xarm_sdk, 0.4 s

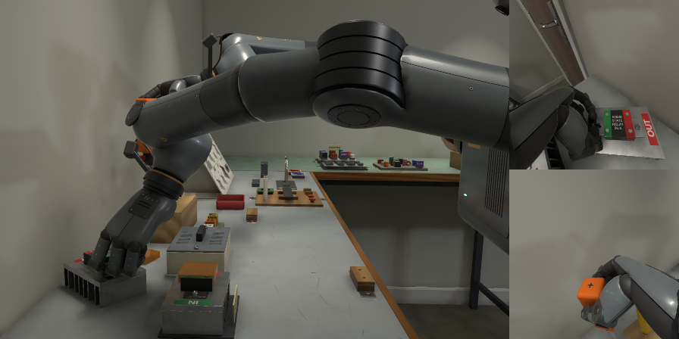R 739 -122 1128, 51 64 -58, 79 -62 1, 36, tips 16 16 123, 25 68 125, 6 69 124, -15 69 121. L 705 117 895, 29 -22 -93, -20 -97 16, 4, tips 18 -32 107, 25 -60 108, 6 -44 75, -13 -40 67. Base. Camera 418 770 1160, 11 -98 -15, -99 -11 1
right.set_servo_cartesian([739.4, -122.3, 1127.8, 178.8, -54.5, 52.8])
right.set_gripper_position(315)
right.move_thumb(16.5, 16.3, 123.4)
right.move_index(25.4, 68.1, 124.7)
right.move_middle(5.6, 68.6, 124.1)
right.move_ring(-14.6, 69.1, 121.1)
left.set_servo_cartesian([705.3, 117.1, 895.3, 170.2, -19.1, -8.5])
left.set_gripper_position(36)
left.move_thumb(17.6, -31.6, 107.5)
left.move_index(25.2, -60.5, 108.5)
left.move_middle(5.6, -43.9, 75.0)
left.move_ring(-13.1, -40.3, 66.8)
base.move(0.0, 0.0, 0.0)

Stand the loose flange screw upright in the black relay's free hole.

right.set_servo_cartesian([738.6, -122.3, 1129.0, 178.7, -54.5, 52.9])
right.set_gripper_position(183)
right.move_thumb(20.9, 56.3, 110.5)
right.move_index(23.5, 46.9, 117.7)
right.move_middle(5.6, 55.3, 118.5)
right.move_ring(-14.6, 64.8, 120.1)
left.set_servo_cartesian([704.2, 117.4, 890.2, 170.2, -19.1, -8.5])
left.set_gripper_position(33)
left.move_thumb(17.5, -32.1, 107.4)
left.move_index(25.1, -60.6, 108.5)
left.move_middle(5.6, -43.6, 74.7)
left.move_ring(-13.1, -40.1, 66.7)
